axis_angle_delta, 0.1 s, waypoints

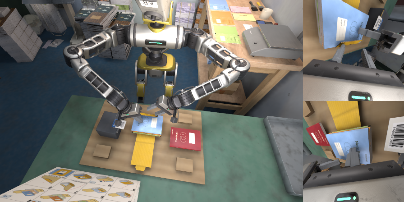R 478 -49 80, 3 50 -86, -4 -86 -50, 0. L 434 15 115, -4 -71 -71, -3 -71 71, 50. Base. Camera 847 43 790, -58 -5 -81, -9 100 0

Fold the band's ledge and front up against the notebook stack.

right position: -0.1 0.0 -0.5; rotation: -0.91 0.40 -0.09 0.4
left position: 0.1 0.0 -1.2; rotation: 0.19 -0.97 0.18 0.5; gripper: 5.0
base: 0.0 0.0 0.0
